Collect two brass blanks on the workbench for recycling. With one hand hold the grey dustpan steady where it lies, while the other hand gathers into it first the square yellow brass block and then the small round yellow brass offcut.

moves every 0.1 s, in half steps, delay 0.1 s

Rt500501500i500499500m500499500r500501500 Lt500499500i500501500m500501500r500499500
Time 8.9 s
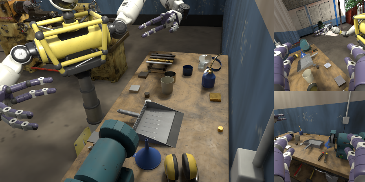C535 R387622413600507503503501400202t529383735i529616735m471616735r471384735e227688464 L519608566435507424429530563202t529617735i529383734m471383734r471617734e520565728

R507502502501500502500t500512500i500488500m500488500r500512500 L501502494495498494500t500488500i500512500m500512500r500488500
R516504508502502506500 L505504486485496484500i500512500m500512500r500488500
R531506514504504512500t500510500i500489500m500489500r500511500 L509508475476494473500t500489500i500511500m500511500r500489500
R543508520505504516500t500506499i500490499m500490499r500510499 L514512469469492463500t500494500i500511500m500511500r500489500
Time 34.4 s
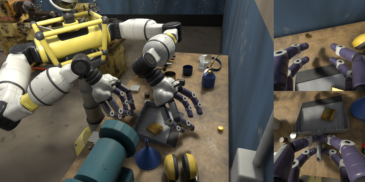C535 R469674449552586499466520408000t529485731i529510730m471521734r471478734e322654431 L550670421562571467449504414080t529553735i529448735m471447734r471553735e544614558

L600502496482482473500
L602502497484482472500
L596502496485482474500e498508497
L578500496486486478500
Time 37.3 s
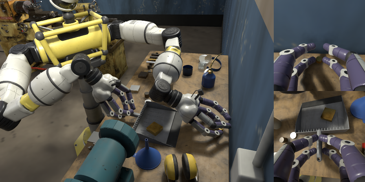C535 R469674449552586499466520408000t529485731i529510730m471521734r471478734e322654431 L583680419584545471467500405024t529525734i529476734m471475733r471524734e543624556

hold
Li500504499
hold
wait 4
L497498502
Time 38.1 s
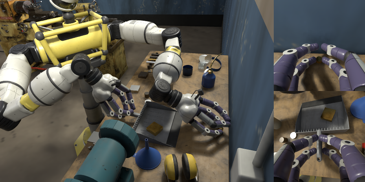C535 R469674449552586499466520408000t529485731i529510730m471521734r471478734e322654431 L583680419584545471467500405006t529518732i529486731m471476734r471522734e543624556

L486488505
L473478511
L465478514501504502500
L462486517504508502500
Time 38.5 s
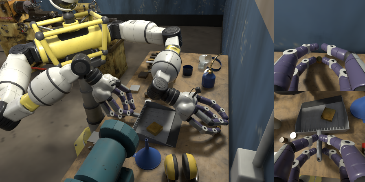C535 R469674449552586499466520408000t529485731i529510730m471521734r471478734e322654431 L579677421584545470467500406006t529518732i529486731m471477734r471522734e543622557

L453494524506518505500
L436496529508528507500
L429496535507532509500
L426500535509534511500
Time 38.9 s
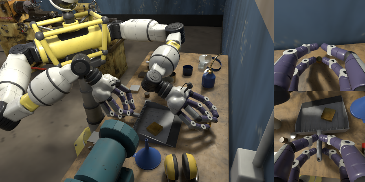C535 R469674449552585499466520408000t529485731i529510730m471521734r471478734e321654431 L568676425578549460453502412006t529518732i529486731m471477734r471522734e549619564

L425500533510534510500
L423500534510536510500
L423498534510536510500
L426498532510534510500
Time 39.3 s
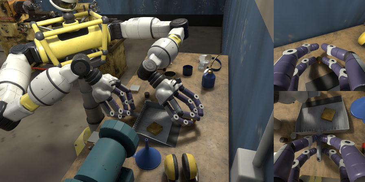C535 R469674449552585499466520408000t529485731i529510730m471521734r471478734e321654431 L552676432563555445432504426006t529518732i529486731m471477734r471522734e558617577

L425500533510534513500e527482555
L425500533510536513500e525486552
L425500533511538511500e525492552
L428498531510536510500e521492547
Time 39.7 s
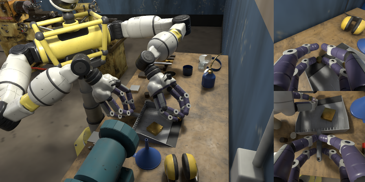C535 R470674449552585499466520408000t529485731i529510730m471521734r471478734e321654431 L533676438542563435414503448006t529518732i529486731m471477734r471522734e565614590

L438500525509532511500
L452500520507526509500
L467504513505516506500
L471508512504510505500
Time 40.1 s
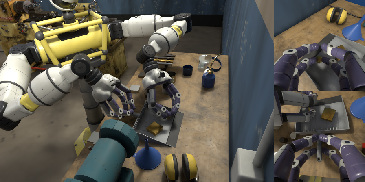C535 R469674449552585499466520408000t529485731i529510730m471521734r471478734e321654431 L523676442528567432407501463006t529518732i529486731m471477734r471522734e567613596

L477514510
L482516509
hold
L496504501
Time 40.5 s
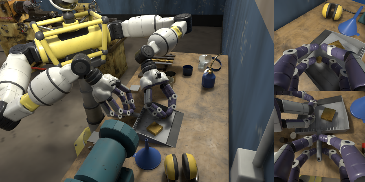C535 R469674449552586499466520408000t529485731i529510730m471521734r471478734e322654431 L518679444525568431406500466006t529518732i529486731m471477734r471522734e567614596

L500502500500500500500
hold
hold
L500500500
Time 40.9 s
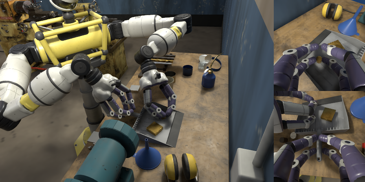C535 R469674449552586499466520408000t529485731i529510730m471521734r471478734e322654431 L518679444525568431406500466006t529518732i529486731m471477734r471522734e567615596

hold
hold
hold
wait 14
L498500501t500503501i500496501m500505498r500496498
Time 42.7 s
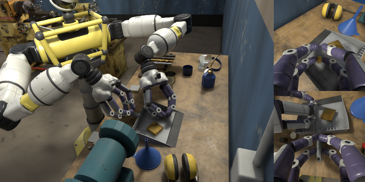C535 R469674449552586499466520408000t529485731i529510730m471521734r471478734e322654431 L518679444525568431406500466006t529518732i529486731m471477734r471522734e567615596

Lt500510502i500488503m500497500r500504500
Lt500514502i500483503m500492501r500510501
Li500485503m500491501r500510501
L500496500i500491501
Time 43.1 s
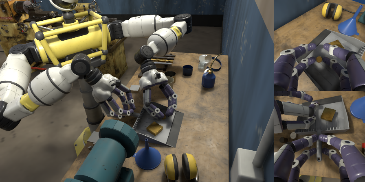C535 R469674449552586499466520408000t529485731i529510730m471521734r471478734e322654431 L518679444525568431406500466034t529531734i529471734m471470734r471530734e567615596

L502480499r500503500
L502458499m500499500
L501434502e496462505
L502422506e497458510
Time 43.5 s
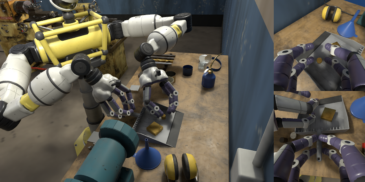C535 R469674449552586499466520408000t529485731i529510730m471521734r471478734e322654431 L518673444525568431406500466039t529532734i529468734m471467735r471533735e567613597

L507412515e500456520
L512414529e505460532
L518416547e511464550
L521418560e514470560
